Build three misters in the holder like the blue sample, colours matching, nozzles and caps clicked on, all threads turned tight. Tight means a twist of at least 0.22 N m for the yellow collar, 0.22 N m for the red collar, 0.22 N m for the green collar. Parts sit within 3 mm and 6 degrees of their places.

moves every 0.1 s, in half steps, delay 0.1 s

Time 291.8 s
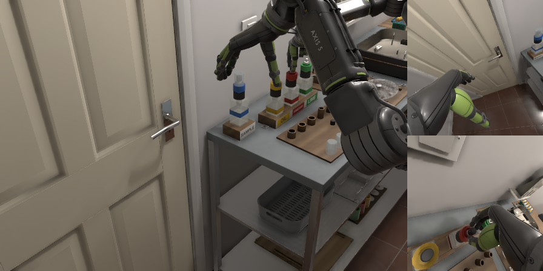C533 R578659614496600503505497600023t515526624i524564625m506565625r490542558l478541553e655597594 L525596461500600500586500449096t515512623i521394624m504394625r487393622l472396602e568594391

R502492499t500499500i499504500m500503500r500499504l500500503
R505472496i500502500m500503500r500500504l500500503
R514456487r500500502l500500502
R538472464497502499500r500500502
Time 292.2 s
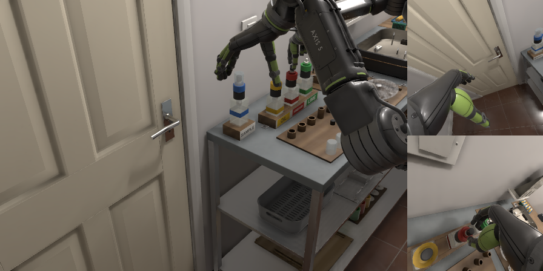C533 R578656613496600503505497600029t515525624i524569625m506569625r490541563l478540557e655596594 L525596461500600500586500449096t515512623i521394624m504394625r487393622l472396602e568594391

R561502443497504497500
R564538440499506498500r500500502l501500501e527500510
R560564446499506498500e514512510
R555576450497504497500r500499501e506522511
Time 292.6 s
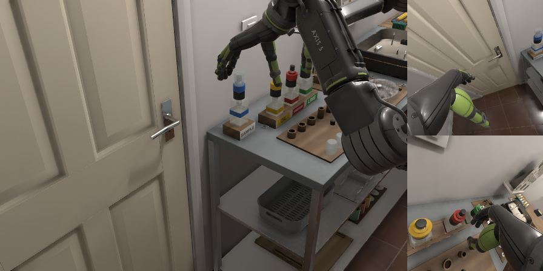C533 R590659602497600503508497600030t515525624i524570625m506569625r490541565l478540559e661594596 L525596460500600500586500449096t515512623i521394624m504394625r487393622l472396602e568594391

R555578450497504497500l500499501
R554578448497504497500
R554576448497504499500
R555576452499504498500
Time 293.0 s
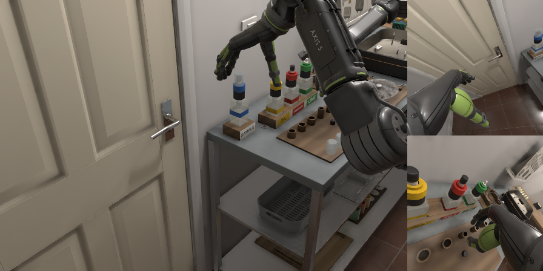C533 R601677590499600501511499599030t515525624i524570625m506569625r490540566l478539560e662599598 L525596461500600500586500449096t515512623i521394624m504394625r487393622l472396602e568594391

R552574455499504498500l501500500
R537562466497502499500
R523544480497502499500
R511524490
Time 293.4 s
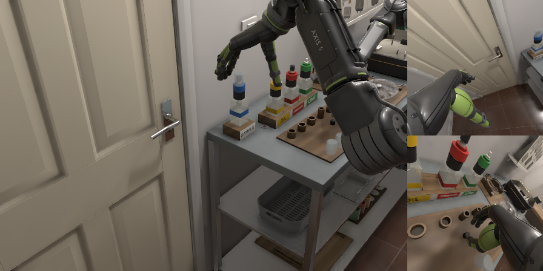C533 R611692582500600500513500599030t515525624i524570625m506569625r490540566l479539560e659607599 L525596461500600500586500449096t515512623i521394624m504394625r487393622l472396602e568594391

hold
hold
hold
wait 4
R501498502
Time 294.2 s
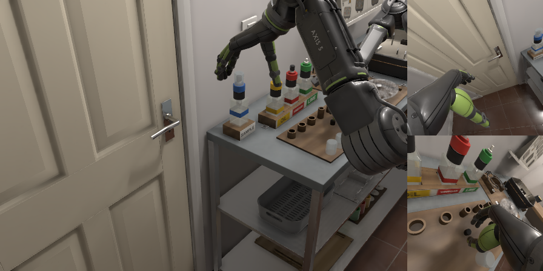C533 R611694581500600500513500599030t515525624i524570625m506569625r490540566l479539560e658609599 L525596461500600500586500449096t515512623i521394624m504394625r487393622l472396602e568594391

hold
hold
hold
R503512501t501502500m500499500
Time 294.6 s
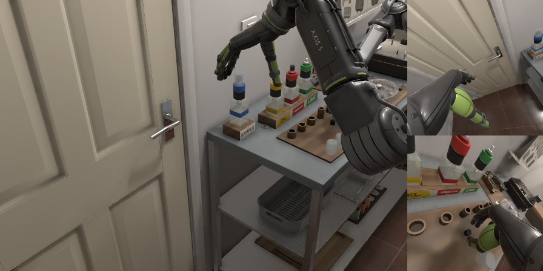C533 R611694581500600500513500599030t515525624i524570625m506569625r490540566l479539560e658609599 L525596461500600500586500449096t515512623i521394624m504394625r487393622l472396602e568594391

R503526501t501507499i500498500m500497499r500500498l500500498
R503528501t500502500i499500500m500499500r501500500l501500500
R503524501t500505499i500498500m500497499r500500499l500500499
R503514501t500499500i500501500m500500501r500500501l500500501
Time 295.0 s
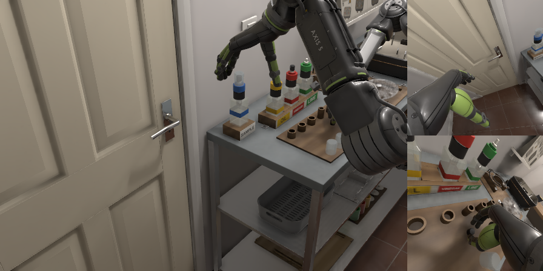C533 R611699582500600500513500599025t515529624i523569625m506568625r490540565l479539559e657612599 L525596461500600500586500449096t515512623i521394624m504394625r487393622l472396602e568594391

Rt500497500i500499500
hold
Rt500500501i500497501m500498500
Rt500503500i500499500m500498499
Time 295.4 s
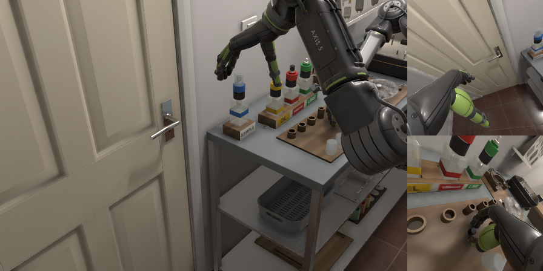C533 R611700582500600500513500599026t515526624i523568625m506567626r490540566l479539559e657613599 L525596461500600500586500449096t515512623i521394624m504394625r487393622l472396602e568594391

Rt500502500i500498500m500498500
R502500499
Rt500504500i500496500m500496500
Ri500496500m500495500
Ri500495500m500495500
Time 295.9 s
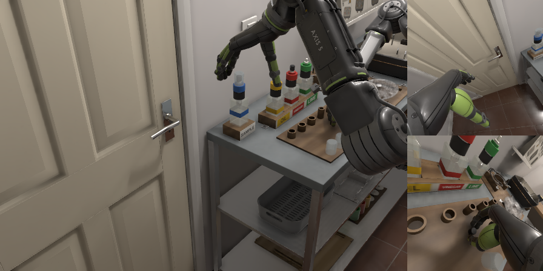C533 R611700582500600500513500599021t515529624i523565625m506565625r490540566l479539559e657613599 L525596461500600500586500449096t515512623i521394624m504394625r487393622l472396602e568594391

Rt500503500i500495500m500495500
Rt500504500i500495500m500495500
Rt500499500i500495500m500500499
Rt500502499i500499499m500498499
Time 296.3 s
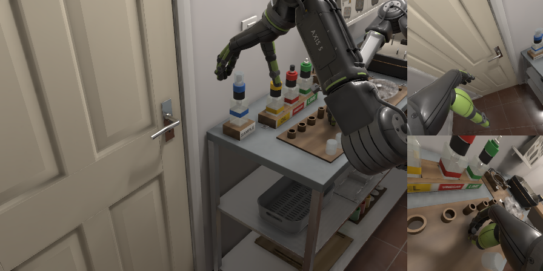C533 R611700582500600500513500599013t515532625i524560626m507559626r490540566l479539559e657613599 L525596461500600500586500449096t515512623i521394624m504394625r487393622l472396602e568594391

Rt500507498i500498499m500497498r500500499l500500499
R503494501t501509498m500496499r500500497l501500497
R502474506i499498499
R499450515500498500500t500507498i499497499r500500497
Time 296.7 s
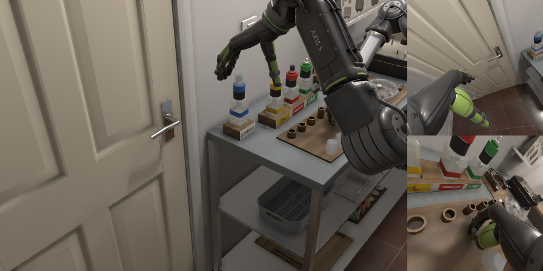C533 R611700582500600500513500599011t515533624i524559625m507559625r490540565l479539558e657613599 L525596461500600500586500449096t515512623i521394624m504394625r487393622l472396602e568594391

R494430532m499495498r500500497l501500498
R489420550500498500500l500500498
R486422564500496500500r500500497l500500498
R483430573500496500500t500507498r500500497l500501498
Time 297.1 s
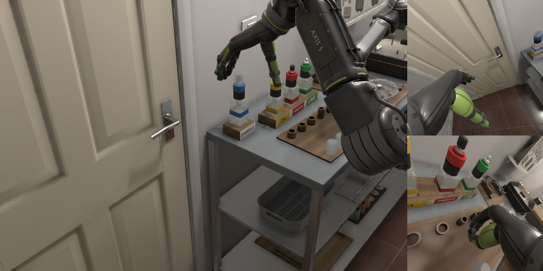C533 R609686588500600500512500599011t516533624i524559625m506559625r490540561l479539555e665606601 L525596461500600500586500449096t515512623i521394624m504394625r487393622l472396602e568594391

R481432576500496500500l500501498
R481432576500496500500t500508498i499496499r500501498
R483432573501496502500l500501498
R483432573501496502500r500501499
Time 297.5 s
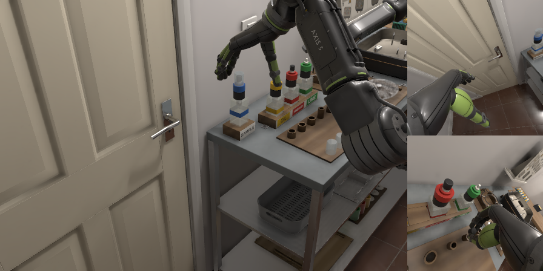C533 R605671605500600500509500600011t516533624i524559625m506559625r490540558l479540553e674601602 L525596461500600500586500449096t515512623i521394624m504394625r487393622l472396602e568594391

R483432575503496501500r500501499
R483440573502496499500t500509498m500495498l500501499
R485462562500496500500t500509497r499501499
R490484546501496502500r499501499
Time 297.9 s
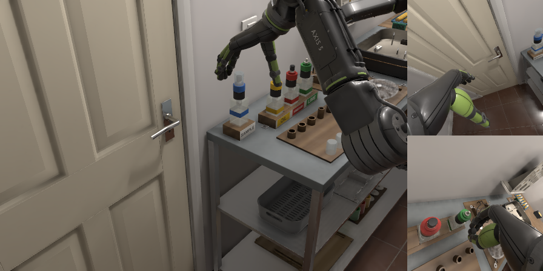C533 R601657621500600500506500600011t516533624i523559625m506558625r490541557l478541551e676598601 L525596461500600500586500449096t515512623i521394624m504394625r487393622l472396602e568594391

R496496525
Rr500501499
hold
hold
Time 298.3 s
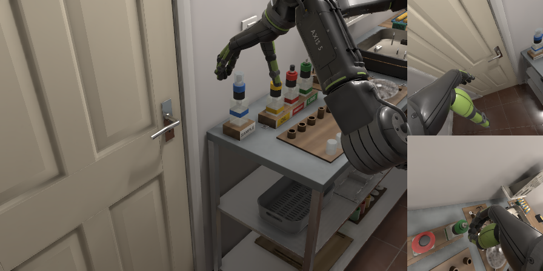C533 R599655628500600500504500600010t516533624i523559625m506558625r490542556l478542551e676599601 L525596461500600499586500449096t515512623i521394624m504394625r487393622l472396602e568594391

hold
hold
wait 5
R503496497
hold
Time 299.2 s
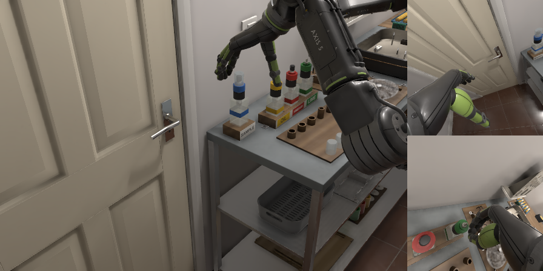C533 R599655628500600500504500600010t516533624i523559625m506558625r490543556l478542551e676599601 L525596461500600500586500449096t515512623i521394624m504394625r487393622l472396602e568594391

hold
hold
R492500509502500499500
R481500519501500497500
R481502519 L502498499
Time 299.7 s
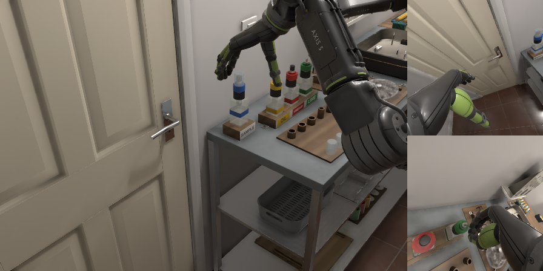C533 R598655628500600500504500600010t516533624i523559625m506558625r490543556l478542551e675599601 L525596461500600500586500449096t515512623i521394624m504394625r487393622l472396602e568594391

R486502513
R494502506
R499500503503500501500t499509498r500501500
R501500502
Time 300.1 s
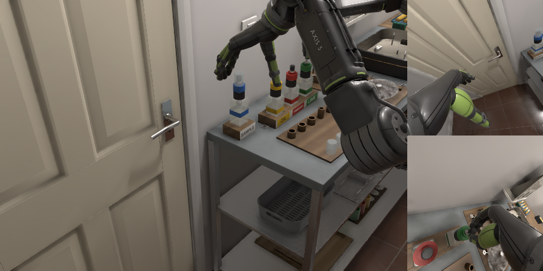C533 R594656632501600500504500600010t516533624i523559625m506558625r490543556l478542551e671599600 L525596461500600499586500449096t515512623i521394624m504394625r487393622l472396602e568594391

R502502499
R502504499e495496497
R502504499
hold
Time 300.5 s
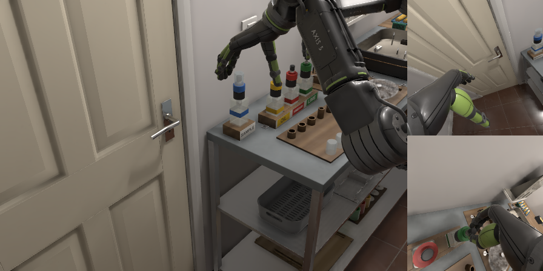C533 R594657632501600501504499600010t515533624i523559625m506559625r490543556l478542551e670599600 L525596461500600500586500449096t515512623i521394624m504394625r487393622l472396602e568594391

R504502499
hold
hold
R504506499t500511496i499495498m500493496
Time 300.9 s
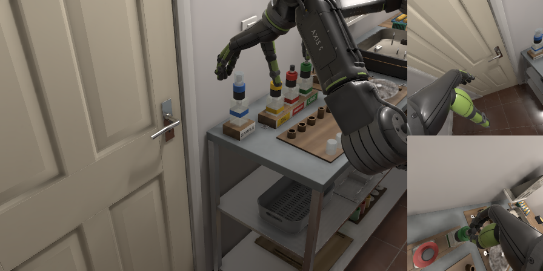C533 R594657632500600501504499600010t515533624i523559625m506559625r490543556l478542551e670599600 L525596461500600500586500449096t515512623i521394624m504394625r487393622l472396602e568594391

R504510499t501518493i499491497m500490495
R504514499t502521492i499490496m499489494
R502518499m499489495
R503520501
